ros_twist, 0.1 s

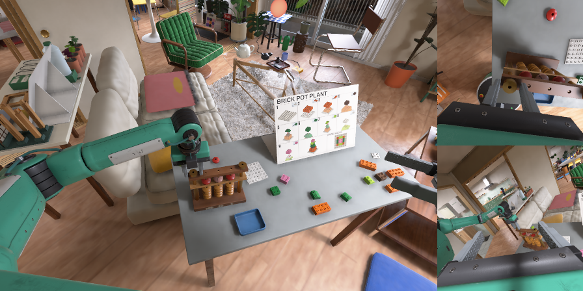R 414 -296 1221, 43 90 -7, 83 -42 -36, 110. L 543 145 962, 0 0 -100, 30 -95 0, 39. Base. Head 7 47. Camera 133 9 1550, 67 8 -73, 12 -99 0

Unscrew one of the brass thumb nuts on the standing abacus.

right_twist: {linear: {x: 0.000, y: 0.000, z: 0.000}, angular: {x: 0.00, y: 0.00, z: 0.00}}
right_gripper: {position: 0.110}
left_twist: {linear: {x: 0.000, y: 0.000, z: 0.000}, angular: {x: 0.01, y: 0.01, z: -2.00}}
left_gripper: {position: 0.039}
cmd_vel: {linear: {x: 0.000, y: 0.000}, angular: {z: 0.00}}
head: {pan: 0.00, tilt: 0.00}
